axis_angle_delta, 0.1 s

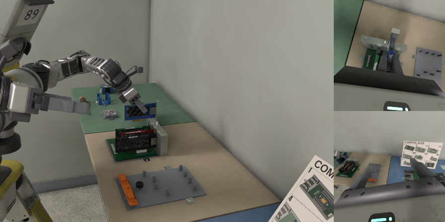R 337 -254 418, 83 48 -29, 54 -81 22, 110. L 421 333 180, 55 24 -80, 38 -92 -1, 12. Base. Camera 543 -867 665, -2 93 -38, 100 4 5

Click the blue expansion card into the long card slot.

right position: 0.0 0.0 0.0; rotation: -0.06 0.20 -0.98 0.1
left position: -2.6 4.4 -0.3; rotation: -0.89 0.10 0.45 0.4; gripper: 0.0
